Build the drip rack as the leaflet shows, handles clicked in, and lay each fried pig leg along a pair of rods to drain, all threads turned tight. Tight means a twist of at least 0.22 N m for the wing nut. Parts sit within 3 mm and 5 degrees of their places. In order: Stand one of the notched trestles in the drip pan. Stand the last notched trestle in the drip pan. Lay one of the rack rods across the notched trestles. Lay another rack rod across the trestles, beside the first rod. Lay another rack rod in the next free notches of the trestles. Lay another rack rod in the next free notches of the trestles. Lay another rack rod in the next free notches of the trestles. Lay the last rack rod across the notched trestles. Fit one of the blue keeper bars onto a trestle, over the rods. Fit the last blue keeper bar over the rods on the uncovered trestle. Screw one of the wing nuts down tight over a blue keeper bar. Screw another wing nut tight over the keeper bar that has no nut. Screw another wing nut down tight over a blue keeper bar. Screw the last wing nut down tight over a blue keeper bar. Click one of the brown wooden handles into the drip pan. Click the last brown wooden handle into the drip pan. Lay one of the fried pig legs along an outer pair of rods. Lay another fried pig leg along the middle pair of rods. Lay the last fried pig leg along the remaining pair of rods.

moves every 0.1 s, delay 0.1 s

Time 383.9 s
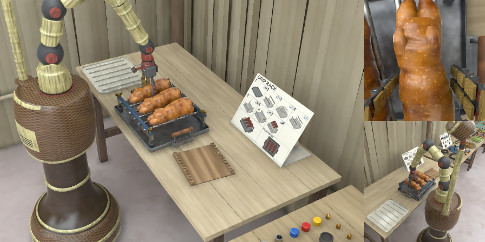C536 R457837785504600498456503590098e402679768

R498460501
R498447501
R497441500
R499441500
R499446500
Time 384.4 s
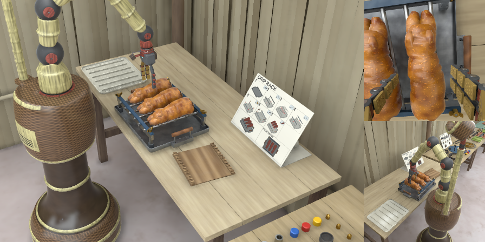C536 R456815786505600498456503590098e389667764

R500452501
R500460500
R500468500
R499478500
R499490500
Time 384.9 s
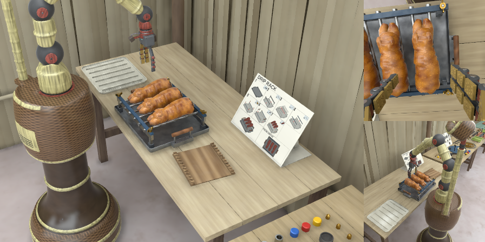C536 R456792786504600498456503590098e376659760

hold
hold
hold
hold
hold
